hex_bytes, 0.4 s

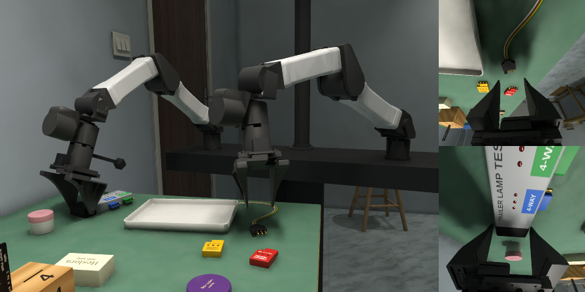R -340 272 833, -22 92 -32, 82 -1 -57, 75. L 74 231 703, 4 92 -39, 100 -2 5, 49. Camera 293, 0 16 99, 100 3 0

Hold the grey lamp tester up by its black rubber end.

81A7FD8197F58247EF454800800800800800800579
